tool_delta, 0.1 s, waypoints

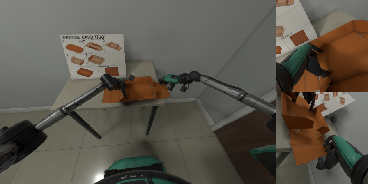R 197 487 466, -13 97 19, -81 -21 55, 28, tips 15 17 107, 16 76 107, 6 43 74, -10 41 66, -22 39 59. L -81 475 415, 23 97 3, 14 0 -99, 57, tips 14 2 124, 14 -96 126, 7 -45 65, -10 -42 58, -22 -41 52. Camera 491, 1 76 65, 100 -1 0

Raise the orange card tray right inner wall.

R501505491501500500501t501500500i500500500m500500500r500500499l500500499 L497500510499499500485t501491501i501506501m500500500r500500500l501501501
